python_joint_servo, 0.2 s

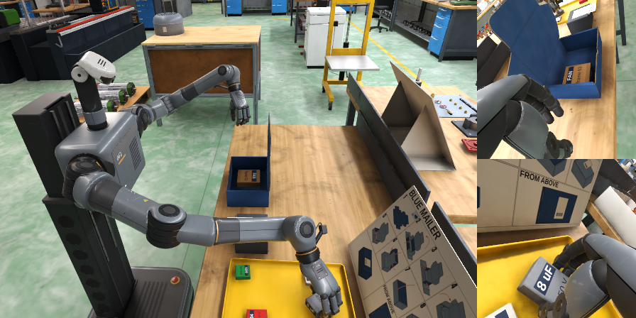R joints 73 43 -83 53 55 -70 93, 763 -353 24, 0 -1 -100, 55 -83 0, 45, tips 17 16 124, 26 77 125, 6 78 125, -15 77 121. L joints 9 75 20 98 105 -99 -37, 467 463 194, -12 0 -99, -59 80 8, 34, tips 17 -22 124, 26 -72 125, 6 -72 125, -15 -73 121. Torso joints 571. Base. Camera 591 -912 843, -7 84 -53, 100 7 -4
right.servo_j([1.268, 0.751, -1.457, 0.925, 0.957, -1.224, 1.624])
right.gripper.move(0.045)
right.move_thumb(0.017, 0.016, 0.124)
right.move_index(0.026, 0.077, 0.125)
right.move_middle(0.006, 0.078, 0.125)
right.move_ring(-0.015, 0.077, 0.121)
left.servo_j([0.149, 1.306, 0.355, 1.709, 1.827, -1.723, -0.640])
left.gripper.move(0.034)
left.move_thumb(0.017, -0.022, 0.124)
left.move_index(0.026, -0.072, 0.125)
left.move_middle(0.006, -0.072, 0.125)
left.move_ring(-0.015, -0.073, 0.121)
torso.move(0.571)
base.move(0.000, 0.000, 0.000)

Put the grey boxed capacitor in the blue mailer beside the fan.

right.servo_j([1.269, 0.753, -1.455, 0.927, 0.956, -1.227, 1.623])
right.gripper.move(0.030)
right.move_thumb(0.018, 0.033, 0.121)
right.move_index(0.025, 0.066, 0.123)
right.move_middle(0.006, 0.071, 0.124)
right.move_ring(-0.015, 0.074, 0.120)
left.move_thumb(0.017, -0.021, 0.124)
left.move_middle(0.006, -0.073, 0.125)
